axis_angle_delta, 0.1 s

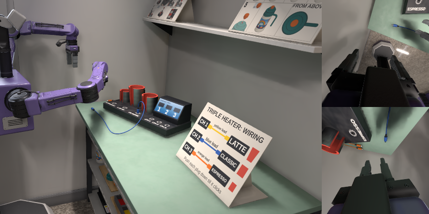R 577 73 165, 23 61 -76, -95 -3 -31, 30. L 474 254 293, 0 0 -100, 0 -100 0, 94. Base. Camera -178 -1626 688, 56 76 -32, 82 -57 6

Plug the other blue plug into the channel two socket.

right position: -1.1 1.9 -6.1; rotation: 0.46 0.89 0.02 16.1
left position: 0.1 0.0 0.0
